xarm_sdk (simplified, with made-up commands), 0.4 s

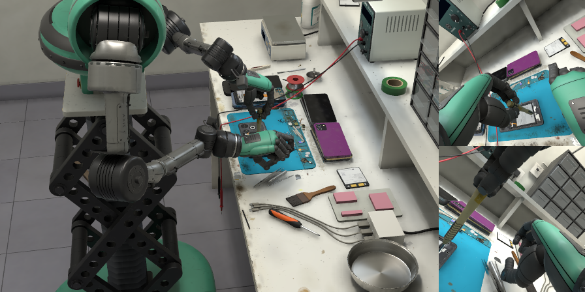R 399 -94 815, 62 1 -79, 79 2 62, 16, tips 17 25 106, 17 68 107, 6 44 74, -10 41 66, -21 39 60. L 350 6 894, 1 3 -100, -96 -28 -2, 5, tips 15 -38 124, 24 -57 125, 6 -58 125, -10 -43 56, -22 -42 51. Base. Camera 75 -1509 1888, 9 81 -58, 99 -12 -1
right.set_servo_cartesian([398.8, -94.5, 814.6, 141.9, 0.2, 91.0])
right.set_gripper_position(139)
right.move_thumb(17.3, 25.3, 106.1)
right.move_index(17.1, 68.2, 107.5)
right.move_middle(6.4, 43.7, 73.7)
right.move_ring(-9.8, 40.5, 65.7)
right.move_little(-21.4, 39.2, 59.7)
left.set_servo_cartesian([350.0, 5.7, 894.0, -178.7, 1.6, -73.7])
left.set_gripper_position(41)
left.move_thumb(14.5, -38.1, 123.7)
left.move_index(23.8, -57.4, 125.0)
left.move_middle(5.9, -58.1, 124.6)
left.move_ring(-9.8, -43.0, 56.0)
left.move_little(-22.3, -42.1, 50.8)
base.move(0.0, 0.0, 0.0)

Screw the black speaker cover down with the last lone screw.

right.move_thumb(17.4, 24.8, 106.7)
right.move_index(17.3, 68.3, 107.9)
right.move_middle(6.4, 43.7, 73.8)
right.move_ring(-9.8, 40.6, 65.9)
right.move_little(-21.3, 39.4, 59.5)
left.set_servo_cartesian([353.8, 5.2, 893.8, -178.7, 1.5, -73.7])
left.set_gripper_position(0)
left.move_thumb(16.1, -48.7, 119.9)
left.move_index(22.9, -51.1, 122.9)
left.move_middle(5.8, -53.1, 122.6)
left.move_ring(-9.9, -43.1, 55.9)
left.move_little(-21.2, -41.4, 51.1)
base.move(-0.2, 0.0, 0.0)
